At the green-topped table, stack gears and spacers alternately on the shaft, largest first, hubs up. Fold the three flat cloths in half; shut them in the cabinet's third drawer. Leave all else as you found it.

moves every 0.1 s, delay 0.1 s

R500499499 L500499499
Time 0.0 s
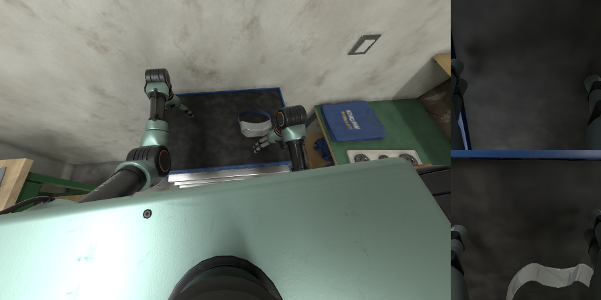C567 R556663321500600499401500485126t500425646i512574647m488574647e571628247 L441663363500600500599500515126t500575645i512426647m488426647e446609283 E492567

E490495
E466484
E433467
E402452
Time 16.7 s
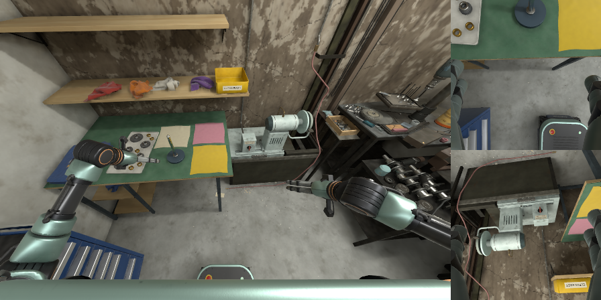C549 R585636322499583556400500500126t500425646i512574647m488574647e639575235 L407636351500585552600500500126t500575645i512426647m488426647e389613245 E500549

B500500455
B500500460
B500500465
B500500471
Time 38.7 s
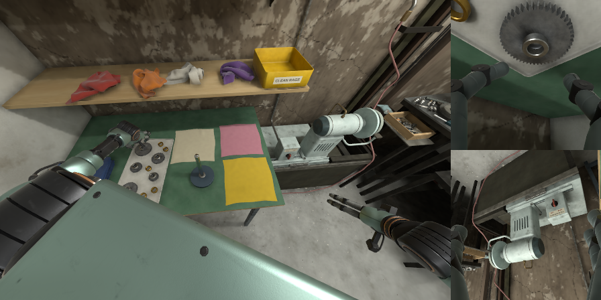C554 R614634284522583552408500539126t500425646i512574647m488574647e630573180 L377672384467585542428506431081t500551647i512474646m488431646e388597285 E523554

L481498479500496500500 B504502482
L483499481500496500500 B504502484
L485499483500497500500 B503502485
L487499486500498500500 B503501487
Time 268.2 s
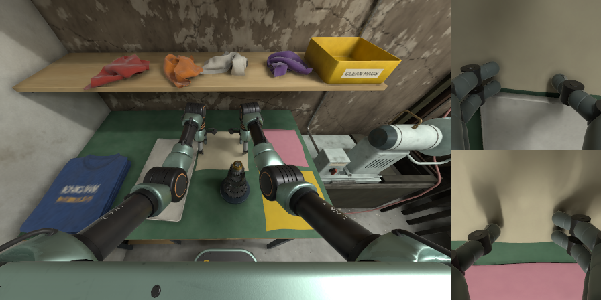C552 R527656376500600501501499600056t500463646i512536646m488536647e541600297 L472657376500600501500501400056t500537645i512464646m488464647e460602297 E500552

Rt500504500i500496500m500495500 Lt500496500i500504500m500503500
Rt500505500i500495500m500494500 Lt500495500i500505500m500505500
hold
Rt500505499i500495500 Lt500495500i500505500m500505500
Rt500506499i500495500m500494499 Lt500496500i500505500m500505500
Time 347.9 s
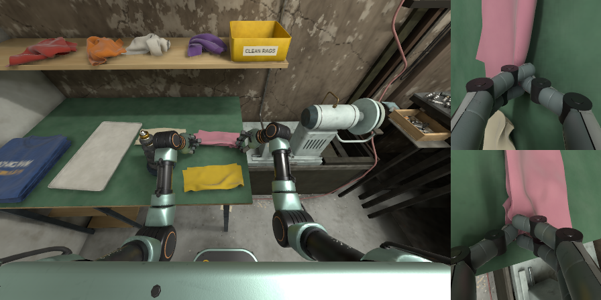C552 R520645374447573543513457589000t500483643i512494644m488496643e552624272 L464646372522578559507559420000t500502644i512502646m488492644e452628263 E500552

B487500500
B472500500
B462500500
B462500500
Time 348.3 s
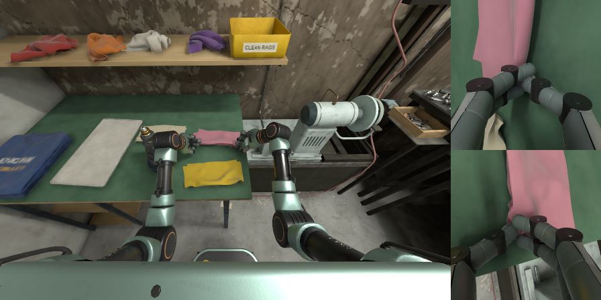C552 R520645373447573542513458590000t500483643i512494644m488496643e552624272 L464646371522578559507559419000t500502644i512502646m488492644e452628262 E500552

B471500500
hold
hold
hold
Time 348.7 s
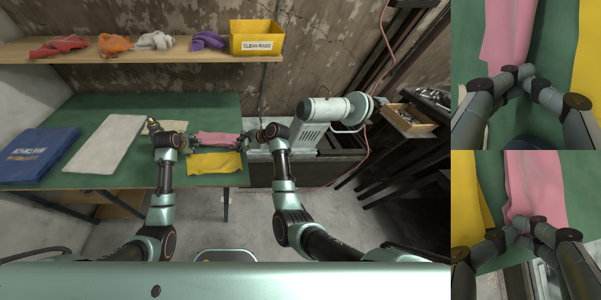C551 R520644376447573543513457589000t500483643i512494644m488496643e552624275 L464645373522577559507560420000t500502644i512502646m488492644e452628265 E500552

hold
hold
hold
hold
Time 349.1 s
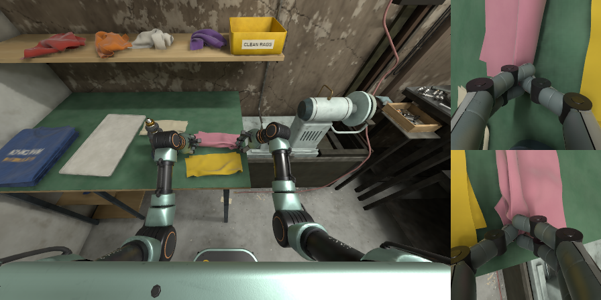C552 R520645374447573543513457589000t500483643i512494644m488496643e552624273 L464646372522578559507559420000t500502644i512502646m488492644e452628263 E500552

hold
hold
hold
hold
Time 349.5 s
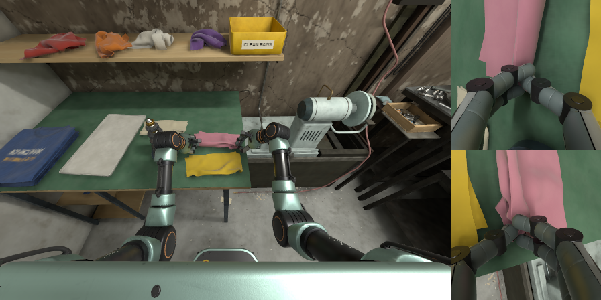C552 R520645374447573543513457590000t500483643i512494644m488496643e552624272 L464646372522578559507559420000t500502644i512502646m488492644e452628262 E500552

hold
hold
hold
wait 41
R500497500 L500497500
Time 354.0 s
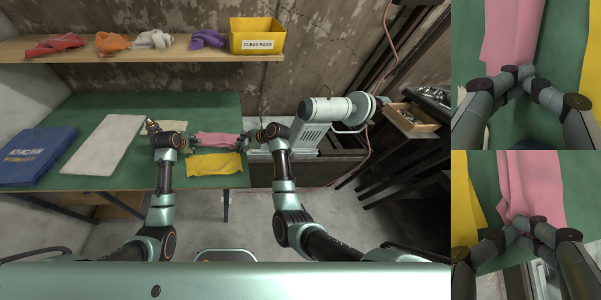C552 R520645374447573543513457589000t500483643i512494644m488496643e552624272 L464646372522578559507559420000t500502644i512502646m488492644e452628263 E500552

R500494502 L500494502
R500491504500500499500 L500491504
R500489505500501498500 L500489505
R499486507 L500486507
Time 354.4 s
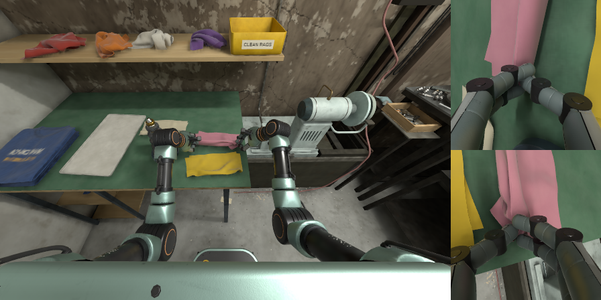C552 R520642376448574543512457589000t500483643i512494644m488496643e552623274 L464643373522578559507559420000t500502644i512502646m488492644e452628264 E500552

R499484508501501498500 L500484508500500501500
R500483509 L500483509
R501482510501500498500 L501482510499500501500
R501483510500501497500 L501482510
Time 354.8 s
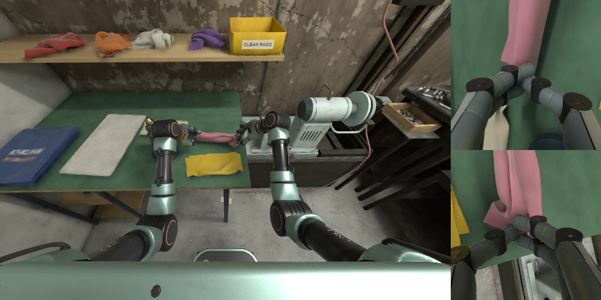C552 R520635380450575544513456589000t500483643i512494644m488496643e551620279 L464637377521578559506559419000t500502644i512502646m488492644e452625270 E500552

R500482511500501497500 L501482511
R499481511501501497500 L500482511500499500500
R499482511501501497500 L499482511
R500483511500501497500 L499483511499500501500
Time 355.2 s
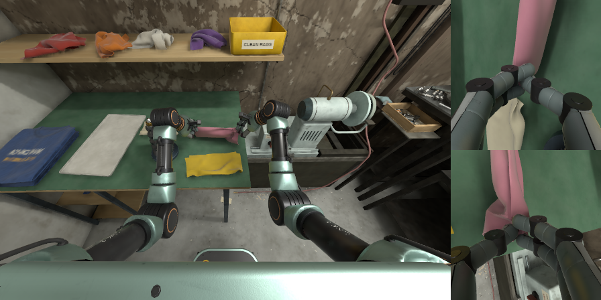C552 R520628385454577545512455589000t500483643i512494644m488496643e549615284 L464629383520579558507558419000t500502644i512502646m488492644e453621277 E500552

R500482511500501496500 L500483511
R500482511501501495500 L500483512499500500500
R500482511501501495500 L500483512498500500500
R500483512501502496500 L499483512
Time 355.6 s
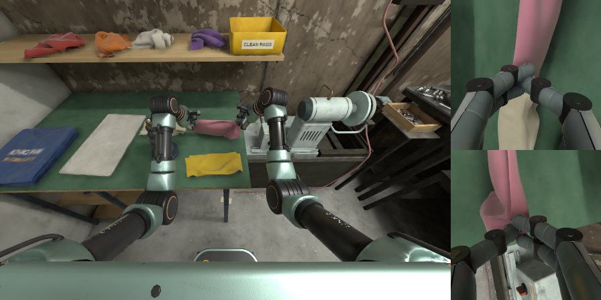C552 R520621391460579546510454588000t500483643i512494644m488496643e547609291 L464622388519580557506557418000t500502644i512502646m488492644e452616285 E500552

R500483512501502496500 L499483512499500501500
R500484512501501495500 L500484512499500501500
R500485511500501496500 L500485511499500501500
R500487509500501497500 L499487509
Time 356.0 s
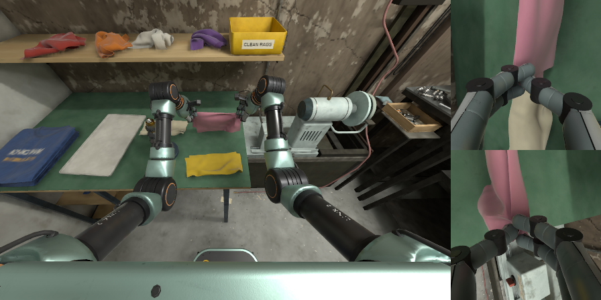C552 R520614396466581547509453588000t500483643i512494644m488496643e546602296 L464616394519582555506555417000t500502644i512502646m488492644e451609292 E500552

R501489507501501497500 L499489508499500500500
R500492505501501497500 L500492505
R500494504 L500494503
R500496501 L500496501
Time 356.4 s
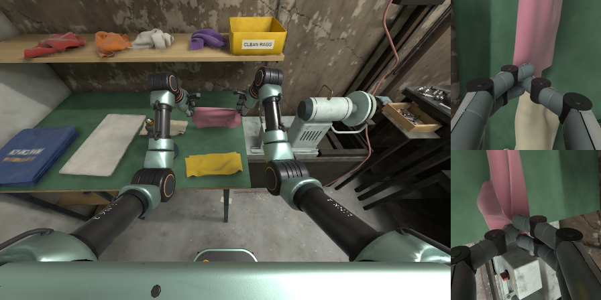C552 R520610400470582548508452587000t500483643i512494644m488496643e545597300 L463612397518582554505554416000t500502644i512502646m488492644e451604297 E500552

hold
hold
hold
hold
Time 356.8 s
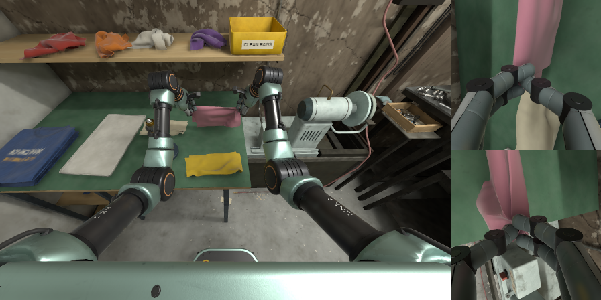C552 R520610400470582548508452587000t500483643i512494644m488496643e545596300 L463611398518582554505554416000t500502644i512502646m488492644e451603297 E500552

hold
hold
hold
hold
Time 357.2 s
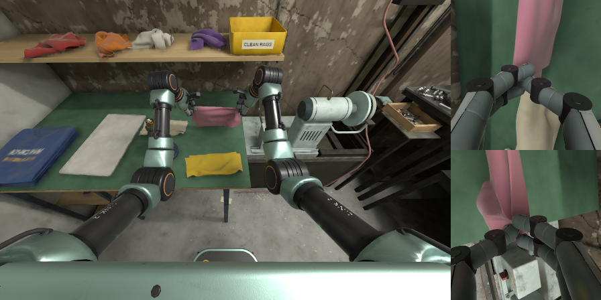C552 R520610400470582548508452587000t500483643i512494644m488496643e545596300 L463611398518582554505554416000t500502644i512502646m488492644e451603297 E500552

hold
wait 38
R501500501 L500500501
R501501504 L500500504
R500503506501500500500 L500501506
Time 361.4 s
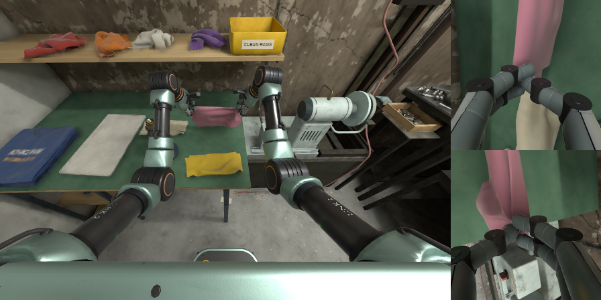C552 R520610401470582548508452587000t500483643i512494644m488496643e545596300 L463612398518582554505554416000t500502644i512502646m488492644e451603297 E500552

R500504508 L500502508501500500500
R501506511502500501500 L500503511502500499500
R501506514 L501503513
R501507515502500501500 L500503515
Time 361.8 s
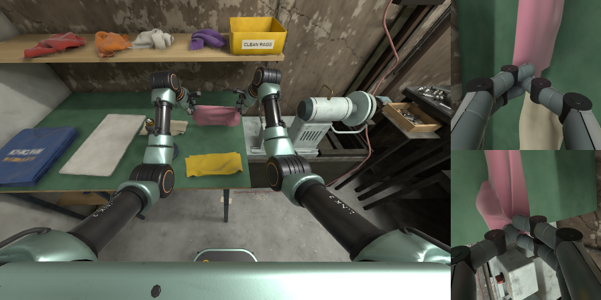C552 R520612405470581550508450586000t500483643i512494644m488496643e546594302 L463613402519582555506555416000t500502644i512502646m488492644e450601299 E500552

R501507515502500502500 L500503516502500500500
R500508514502500501500 L500503515
R500507513503500501500 L500503513502500499500
R501505511 L499502511
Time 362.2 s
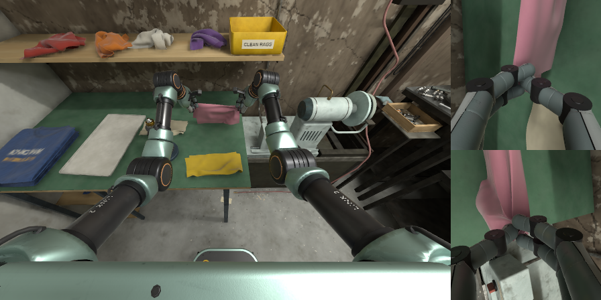C552 R520616412468580551509449585000t500483643i512494644m488496643e548590305 L464615409519581556506556417000t500502644i512502646m488492644e449596302 E500552

R501504509 L500502508
R500502507501500501500 L500501507501500500500
R500502503 L500501504
R501500501501500500500 L500499501
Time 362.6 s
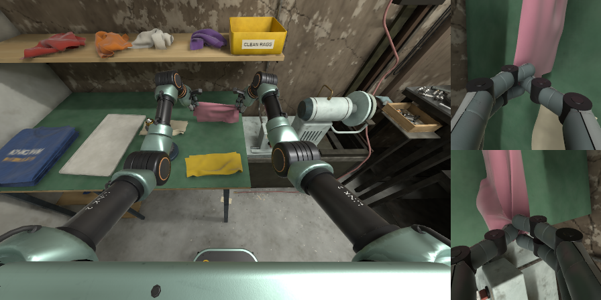C552 R520619417467578553510447584000t500483643i512494644m488496643e549585307 L464617414520580557506557418000t500502644i512502646m488492644e449593304 E500552

L500498499501500500500
hold
R500499497
hold
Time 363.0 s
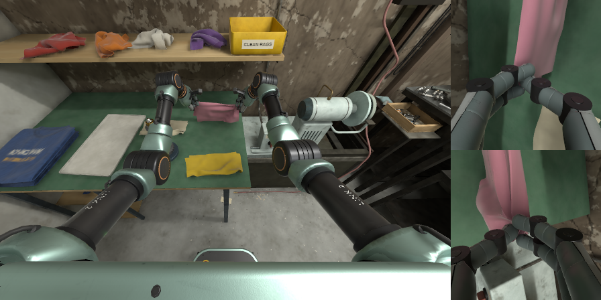C552 R520619418467578554510446584000t500483643i512494644m488496643e549584307 L464617415520579558506558419000t500502644i512502646m488492644e448593304 E500552

R500499498
hold
hold
hold
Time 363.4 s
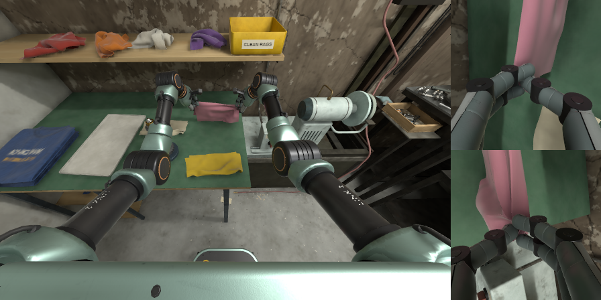C552 R520619418467578553510447584000t500483643i512494644m488496643e549585307 L464617415520579558506558419000t500502644i512502646m488492644e449593304 E500552

hold
hold
R500502497 L500501496
R500506495 L500504494
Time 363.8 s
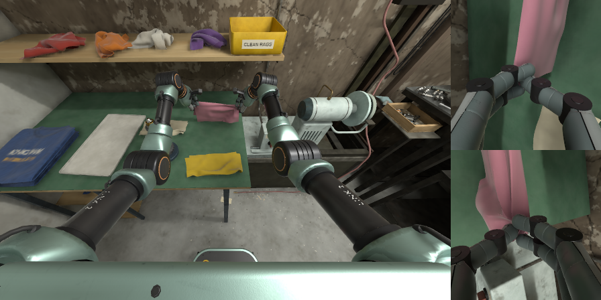C552 R520619418467578553510447584000t500483643i512494644m488496643e549585307 L464617415520579558506558419000t500502644i512502646m488492644e449593304 E500552

R500510492 L500507491500500499500
R500511490 L500509488
R500512487 L499510484
R501510485 L499508482
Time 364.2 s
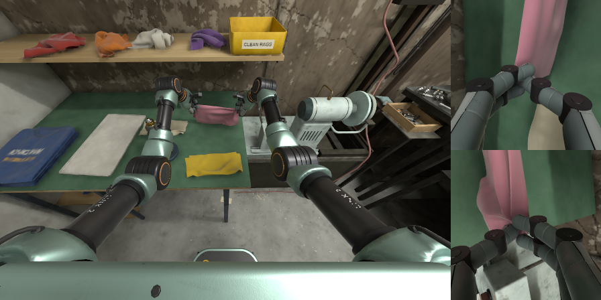C552 R520624415467578553510447584000t500483643i512494644m488496643e549590305 L463620412521579558507558419000t500502644i512502646m488492644e448597301 E500552

R501508482499500501500 L500507480
R501505479 L500506478
R501502478499499501500 L500504478
R500502477498499501500 L500504477
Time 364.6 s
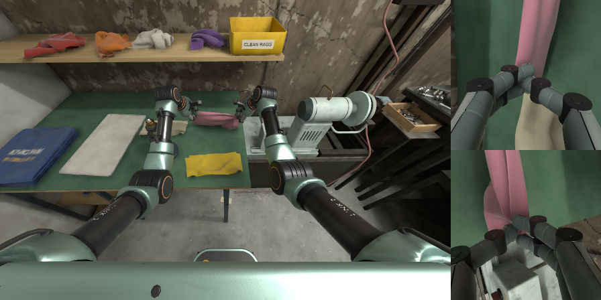C552 R520628408467578553510447584000t500483643i512494644m488496643e548599299 L463624403521579558507558419000t500502644i512502646m488492644e449606295 E500552

R500502476498499501500 L500505478
R500502477498499501500 L500507479
R500503478498499502500 L500508480
R501505479499499503500 L500509480
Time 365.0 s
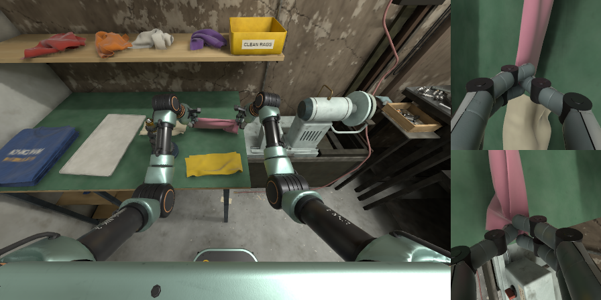C552 R520629398465579550510450586000t500483643i512494644m488496643e547607292 L463627394521579558507558419000t500502644i512502646m488492644e450613288 E500552

R501507480499499503500 L501510481
R501507480498499503500 L501511482
R500507482498499503500 L500511484
R500507485499499503500 L500509487
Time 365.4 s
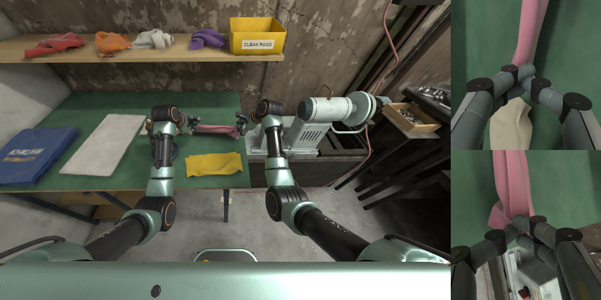C552 R520632389460578548511452587000t500483643i512493643m488496643e547613286 L463631386521579558507558419000t500502644i512502646m488492644e451619280 E500552

R500506489499499502500 L500507490
R501504492499499501500 L500505492
hold
hold
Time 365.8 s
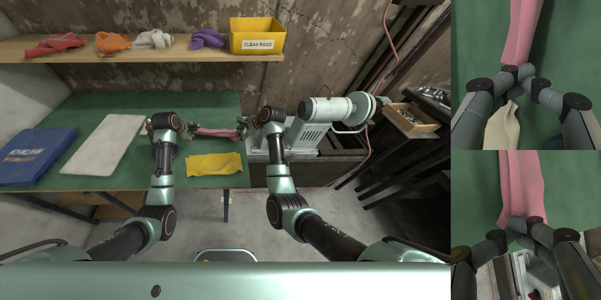C552 R520635384457578546511454588000t500484642i512490641m488497643e548617282 L463635382521579558507558419000t500502644i512502646m488492644e451622275 E500552

R500499499
L500499499
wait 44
R500498499
R500495501 L500496501
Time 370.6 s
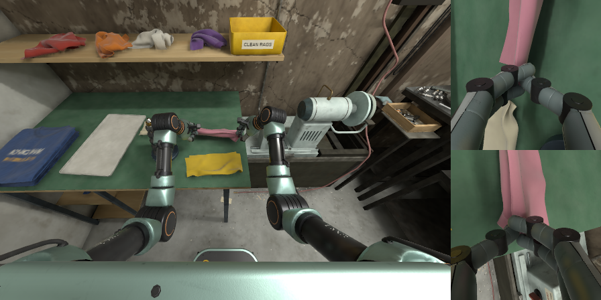C552 R520635384457578546511454588000t500484642i512490641m488497643e548617282 L463635382521579558507558419000t500502644i512502646m488492644e451622275 E500552

R500492503501501499500 L500492503
R500489505502501498500 L500489506
R499485507502501497500 L500487508
R499482509502501496500 L500484510
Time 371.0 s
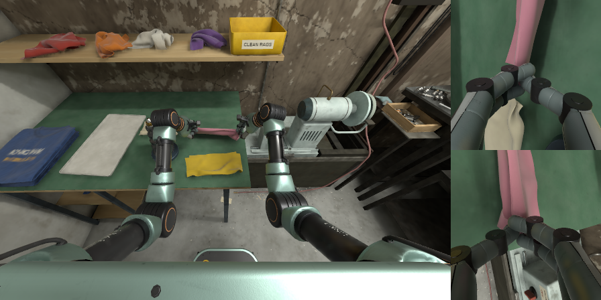C552 R520632386459578548511452587000t500484642i512490641m488497643e547616283 L463632384521579558507558419000t500502644i512502646m488492644e451621278 E500552

R499480512503502496500 L500481513
R500480514503502496500 L500481515
R500480515503502496500 L500482516
R500483515503502496500 L501484516500499501500
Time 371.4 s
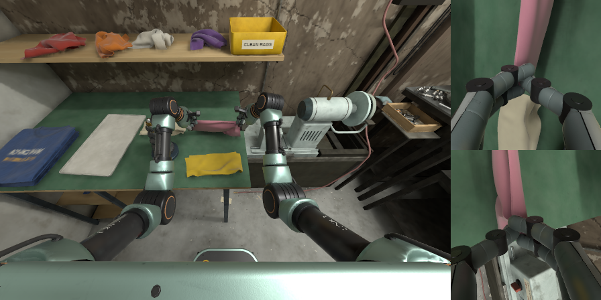C552 R520623392465578552510448585000t500484642i512490641m488497643e545611288 L463625390521579558507558419000t500502644i512502646m488492644e451616285 E500552

R499484517504502495500 L501485517
R499487517504503494500 L500487517
R499488518503503493500 L500488519501500501500
R499488519503503491500 L500490520
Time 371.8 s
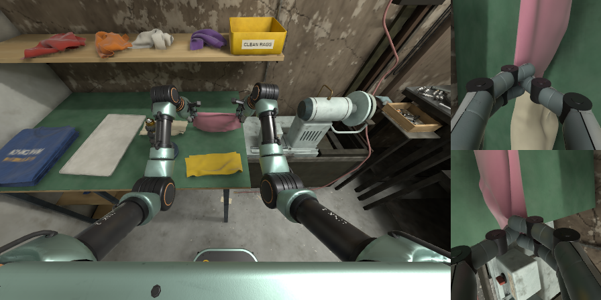C552 R520618400474578557509443582000t500484642i512490641m488497643e542605293 L463619398519579558507558419000t500502644i512502646m488492644e450609292 E500552

R499489520503504490500 L501491519501500502500
R499491521503504490500 L500491520501499502500
R499492520503503490500 L501492520501499502500
R499494517502503491500 L500494518
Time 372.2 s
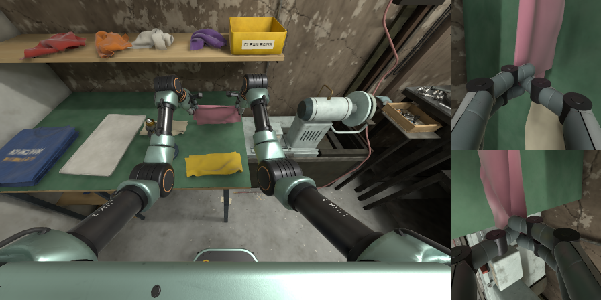C552 R520614410489579561504439579000t500484642i512490641m488497643e539595299 L463615408517579559506559419000t500502644i512502646m488492644e450601299 E500552

R499495515502503493500 L500495515
R500496511502502495500 L500496511501499501500
R500497507501501496500 L500498507
hold
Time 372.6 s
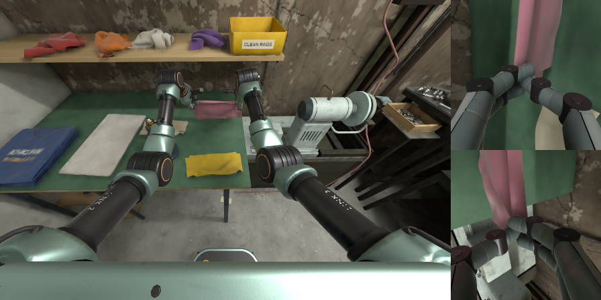C552 R520612417499578563500437578000t500484642i512490641m488497643e538586303 L463614414515579559505559420000t500502644i512502646m488492644e450593304 E500552

L500498500
R501499498
hold
R501499499
